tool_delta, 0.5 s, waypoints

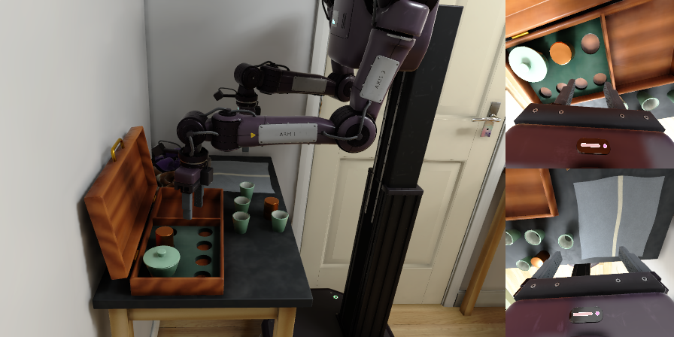R -1 433 1160, 0 100 0, -8 0 100, 110. L -118 494 829, -1 100 0, 28 1 96, 55. Base. Camera 600, 3 41 91, 100 -6 0

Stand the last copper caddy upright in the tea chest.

R500500500500500500500 L444574501499499514501 B500500500
